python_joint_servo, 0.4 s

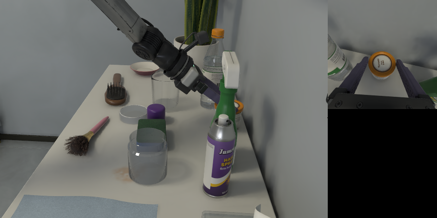R joints 10 25 49 64 -110 21 -52, 627 -198 69, 65 -46 -61, -58 -81 0, 70. Camera 61 -607 388, 59 67 -45, 75 -66 1
arm.servo_j([0.182, 0.442, 0.853, 1.112, -1.927, 0.372, -0.910])
arm.gripper.move(0.070)

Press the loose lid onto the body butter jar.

arm.servo_j([0.182, 0.450, 0.878, 1.089, -1.952, 0.375, -0.884])
arm.gripper.move(0.060)
